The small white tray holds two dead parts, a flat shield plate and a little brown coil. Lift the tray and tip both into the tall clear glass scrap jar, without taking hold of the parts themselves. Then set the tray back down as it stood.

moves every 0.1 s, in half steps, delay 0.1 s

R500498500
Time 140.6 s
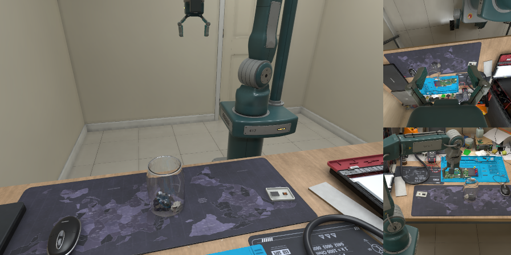C525 R500515452500600501599500514070

R510506489500502500500
R524520471502504499500
R539532455504510500500
R550544441509520500500
R557550433513526500500
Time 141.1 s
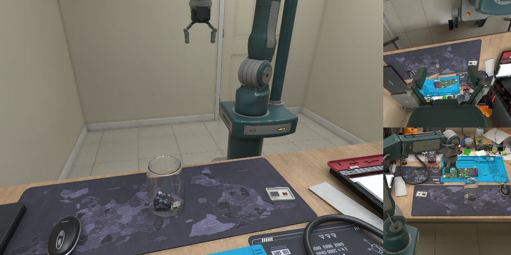C525 R507520445499600503600500508070

R559554433515530499500
R559556433513532499500
R558560431514532498500
R558560431515532495500
R557560433514534496500
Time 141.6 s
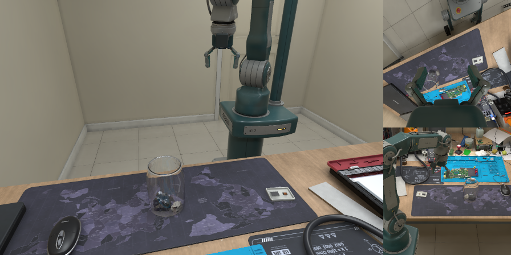C525 R521535428502599516598501483070

R556560436513534494500
R554562437514534491500
R550562441514534491500
R547560445514536491500
R544558448513536490500
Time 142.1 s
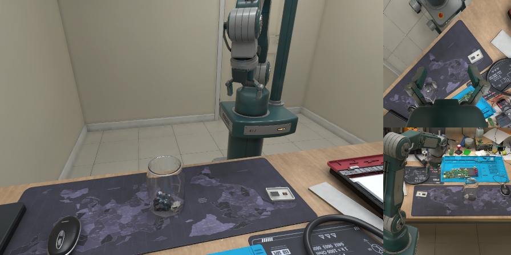C525 R537553409515595528587501450070

R543558451513534490500
R539558455512534488500
R536558459509536487500
R532558461509536487500
R531556463509534487500
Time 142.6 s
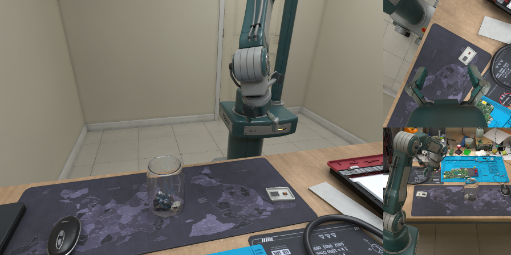C525 R549570397534589531566501425070

R527556468507534486500
R524554471507536486500
R521554475507536486500
R520554477506534484500
R517554479503534483500
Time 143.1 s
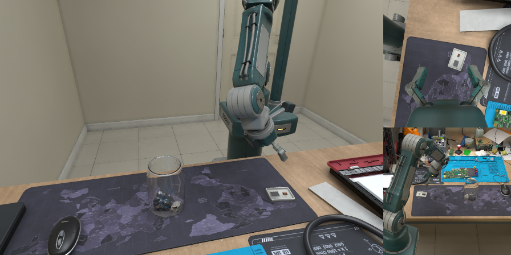C525 R556586388554581523539501408070

R514554482503534483500
R510552489502534486500
R507548492500532487500
R504544494499524489500
R503544496499512494500
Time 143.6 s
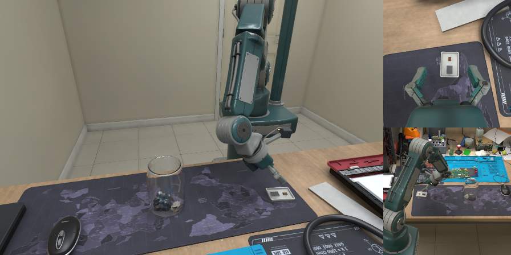C525 R559600384569572506509500400070

R502532499501504497500
hold
R501498502
hold
hold
hold
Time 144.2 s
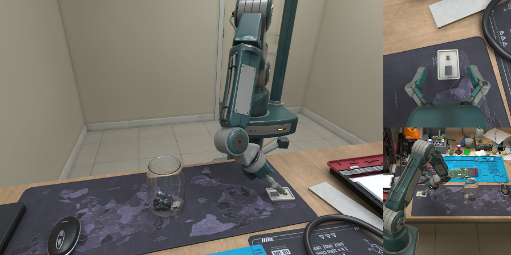C525 R560606383571571504506501400070

hold
R501494502
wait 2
R501500502498500501493
R505514502
R512528501
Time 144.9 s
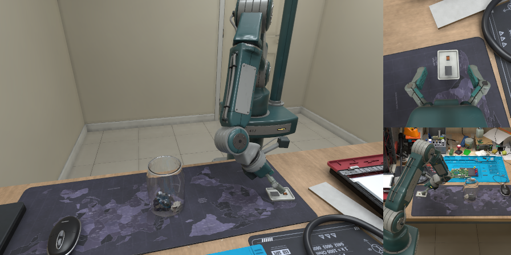C525 R560606383570571504506500400069

R509532500499502498500
R503528501
R501522502
R501514502
hold
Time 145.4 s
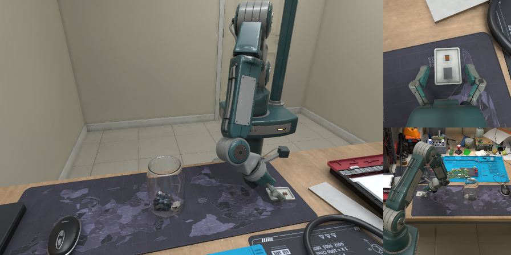C525 R561614383571570503505499400063

hold
R498496501500500500483
hold
R501498502
hold
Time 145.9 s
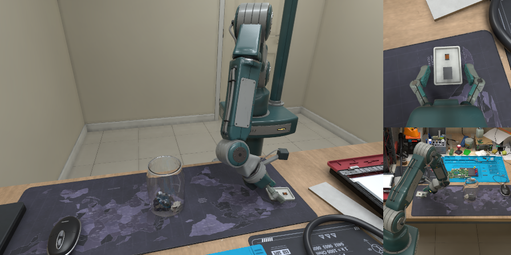C525 R561615383571570503505500400056

R501498502500500500492
hold
hold
hold
R501484502
R498470501
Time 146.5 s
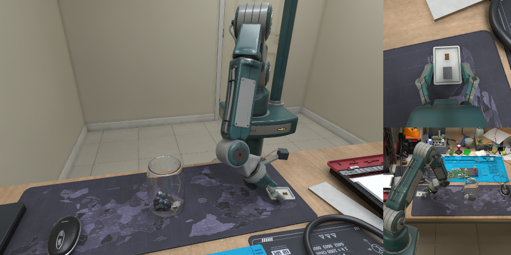C525 R561615383571570503505500400049

R489454501
R481442502
R468432502500504500500
R453426500500508500500
R436424499500510500500
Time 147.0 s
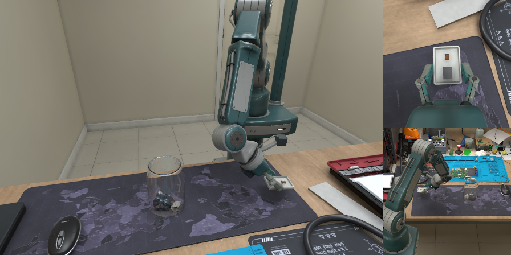C525 R557603383571571502504500400049

R422428499500510500500
R415436498500510500500
R411442498500508500500
R405450496500508500500
R403458495500508500500
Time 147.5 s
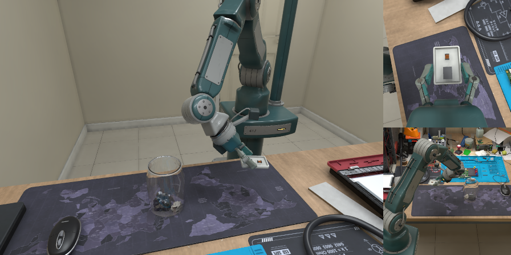C525 R536585382571571496494499400049

R401464496500508500500
R399468497500508500500
R399474497500508500500
R398480495500508500500
R398486495500508500500
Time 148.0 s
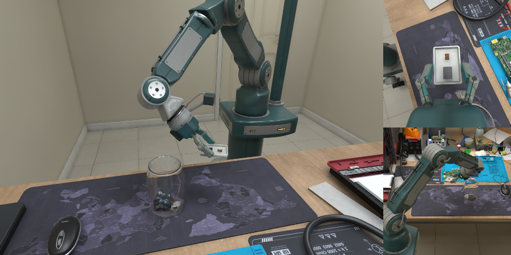C525 R508576381570570490487500401049

R398488495498508501500
R401492496498506501500
R407496495500504500500
R419500496500504500500
R435502497
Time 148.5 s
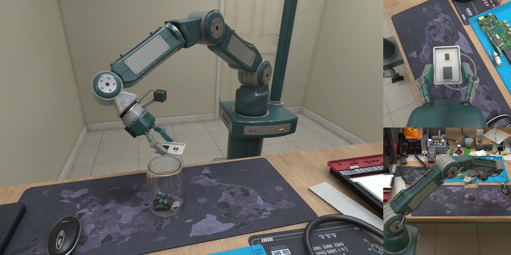C525 R483574379570570486481500402049

R451502499
R466502498
R482500500
hold
hold
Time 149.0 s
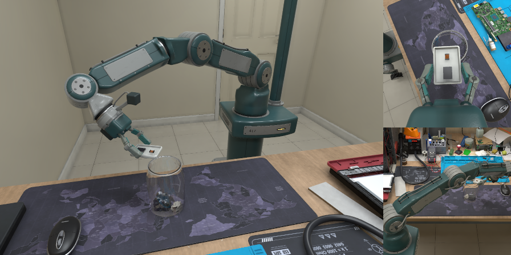C525 R467575377570570485479500402049

hold
hold
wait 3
R503490501503500512500
R503486501504500522500
R504484500505500531500
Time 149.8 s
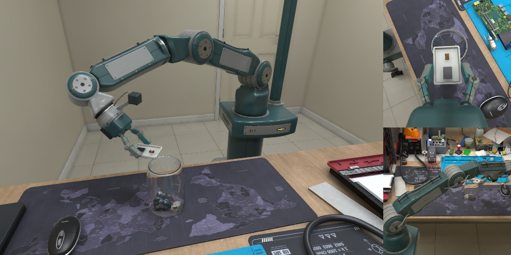C525 R468574377566574486479500402049

R504486498507502534500
R505486496508502536500
R505486497508500536500
R506488499506500537500
R506488499506500537500
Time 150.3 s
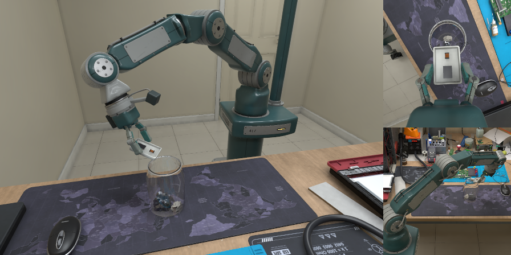C525 R469572376539592492479500402049

R508490498508500536500
R511492499508500536500
R513492499508502536500
R511492499508502536500
R512496501508500536500
